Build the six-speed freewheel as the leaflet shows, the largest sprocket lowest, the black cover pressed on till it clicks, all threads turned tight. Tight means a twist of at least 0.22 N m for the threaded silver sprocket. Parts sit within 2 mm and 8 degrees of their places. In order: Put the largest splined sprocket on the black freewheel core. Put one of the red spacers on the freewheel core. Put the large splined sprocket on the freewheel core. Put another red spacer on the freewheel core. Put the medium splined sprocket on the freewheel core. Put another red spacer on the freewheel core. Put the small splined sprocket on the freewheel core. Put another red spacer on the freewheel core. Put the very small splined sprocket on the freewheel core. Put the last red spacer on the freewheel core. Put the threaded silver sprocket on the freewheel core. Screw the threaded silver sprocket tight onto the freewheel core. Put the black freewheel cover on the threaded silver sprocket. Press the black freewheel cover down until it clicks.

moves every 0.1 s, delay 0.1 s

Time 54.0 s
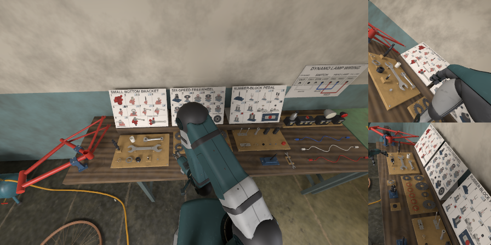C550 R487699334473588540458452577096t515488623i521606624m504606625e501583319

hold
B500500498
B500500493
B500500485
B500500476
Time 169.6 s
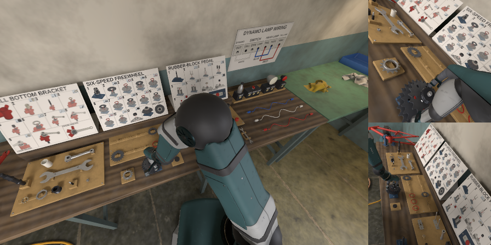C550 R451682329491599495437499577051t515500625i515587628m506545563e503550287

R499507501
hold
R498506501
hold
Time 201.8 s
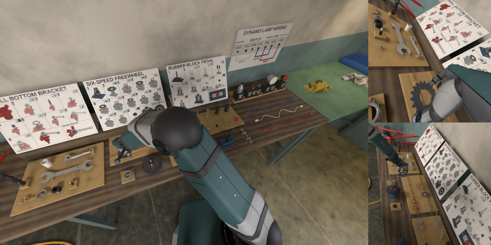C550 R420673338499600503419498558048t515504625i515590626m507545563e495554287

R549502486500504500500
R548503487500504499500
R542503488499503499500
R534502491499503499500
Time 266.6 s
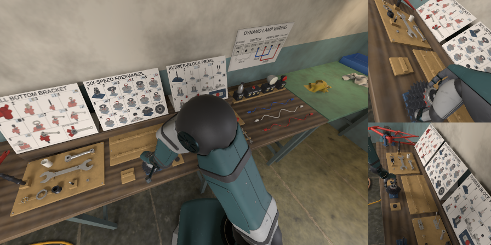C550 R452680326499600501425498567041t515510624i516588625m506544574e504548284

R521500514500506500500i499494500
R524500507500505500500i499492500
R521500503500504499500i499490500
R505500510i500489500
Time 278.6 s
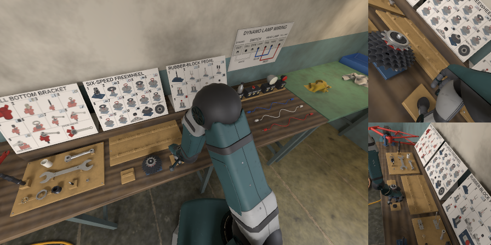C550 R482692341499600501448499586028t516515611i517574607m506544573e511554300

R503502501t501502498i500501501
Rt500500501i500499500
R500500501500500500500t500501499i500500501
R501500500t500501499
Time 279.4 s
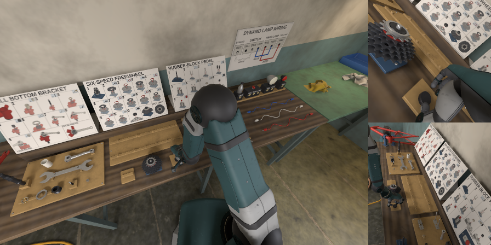C550 R484696341499600501449499586025t516519606i517575607m506544574e510558304

R501507499
R500505500
R500503500
hold
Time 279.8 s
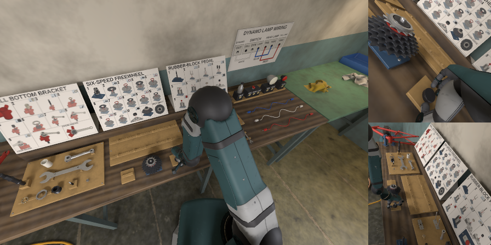C550 R484699341499600501449499586025t516519606i517575607m506544574e509559306

hold
Rt500505500i500496500
hold
Ri500495500
Ri501496501
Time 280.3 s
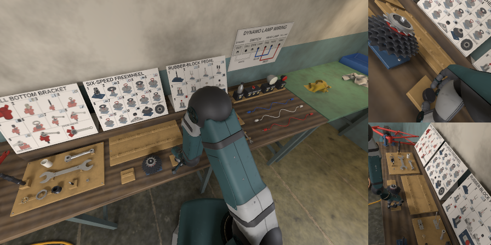C550 R484699341499600501449499586020t516523606i517571607m506544574e509559306

Ri501496501
Rt501502501i501496501
Rt501503500i500495500
Rt501504500i500495500
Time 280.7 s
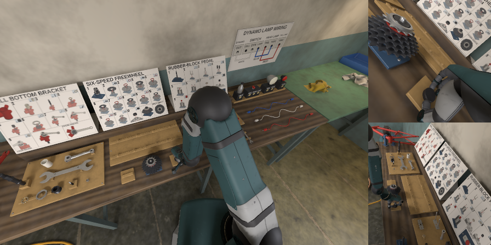C550 R484699341499600501450499586016t516524606i518567608m506544574e509559306

Rt501500500i500499500
Rt500502499i500498499m500500498
Rt500503499i500497499m500500497
Rt500505499i501495499m500500497
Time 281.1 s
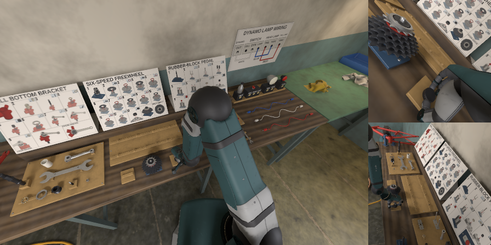C550 R484699341499600501449499586014t517525606i517566607m506544573e509559306

Rm500500497
Rm500500497
hold
R500502500500500500500m500500497
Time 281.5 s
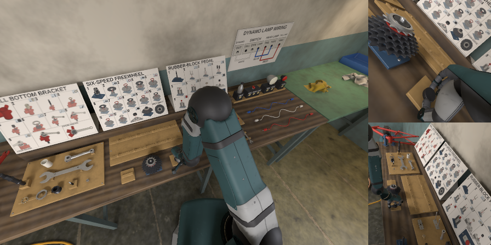C550 R484699341499600501450499586014t517526606i518566608m506544569e509559306

hold
R500499500m500500497
R500495500
R500489500m500500497
R500483499
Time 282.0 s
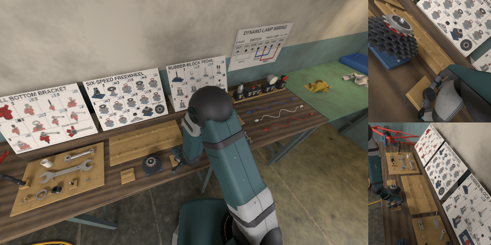C550 R484697340499600501450499586013t517526607i518566608m506544565e510557304

R500475499
R499467500500499499500i501495497m500501499
R492463498500497499500
R481464493500494500500
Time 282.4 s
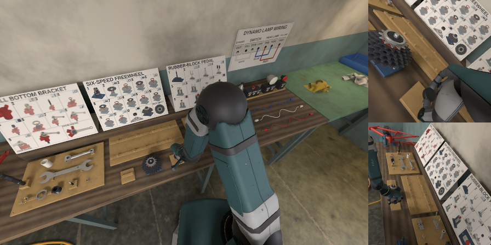C550 R484688340500600501449499586013t517526607i518566608m506544564e514550297

R469473490500491500500
R459487487500489500500
R454498485500488500500
R454502485500488500500
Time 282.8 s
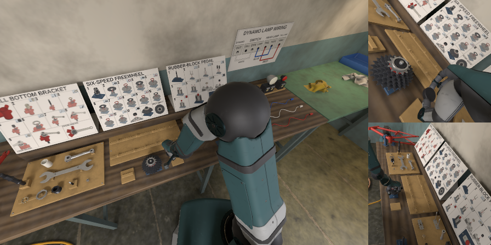C550 R473677337500600502439499579014t517526607i518566608m506545563e515544286

R459502486500490500500
R467502488500492500500
R475502490500494500500
R482501492500496500500
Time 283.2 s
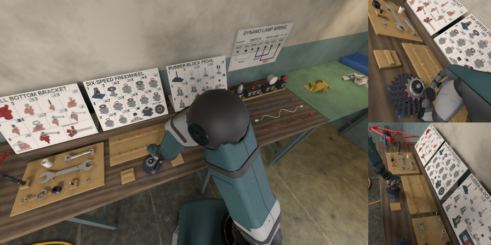C550 R455677331501600502427499568014t517526607i518566608m506545563e507547285

R488501495500498501500
hold
hold
hold
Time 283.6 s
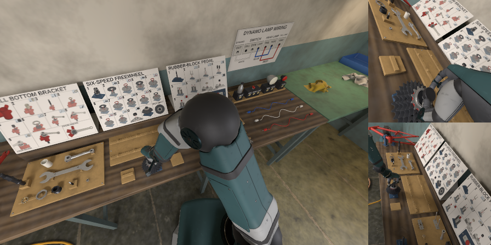C550 R451678330500600502425499566014t517526607i518566608m506545563e505547285

R500501499500499499500
R500503499500498499500
R500504500500499499500
R500503500
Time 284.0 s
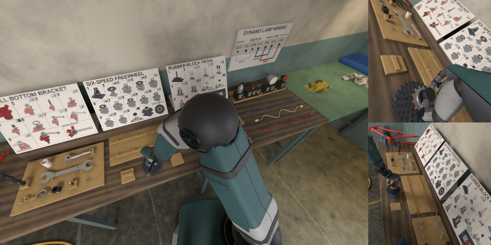C550 R451679329501600502424499565014t517526607i518566608m506545563e505548285

R500502500
R500502499
R501502500
R501502500
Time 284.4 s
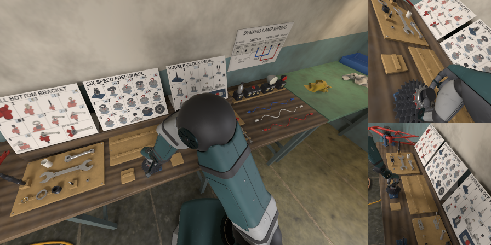C550 R451680329501600502424500565014t517527606i518566607m506545563e504548285

R501503500
R500503500
hold
hold
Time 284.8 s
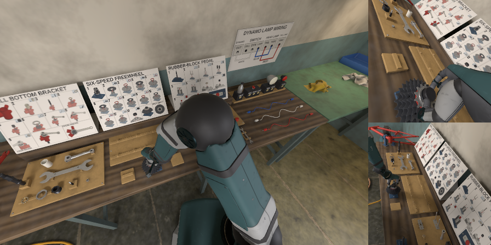C550 R451681329501600502424500565014t517527606i518566607m506545563e503549286

hold
Rt500501499i500497499
Rt500500499i500499500
Rt500498500i500502500
Rt499496500i500504500
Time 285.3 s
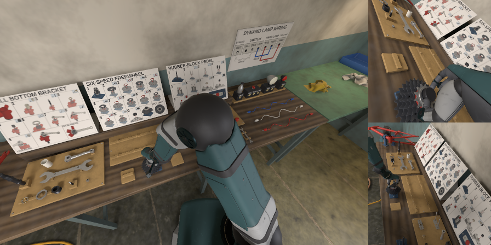C550 R451681329501600502424500565014t517526606i518566608m506545563e503549286

R500499500t499494501i499507499m500499503
Rt499494501i499506500m500500506
R500500500t500497500i499503500m500500506
Rt500500499m500500506
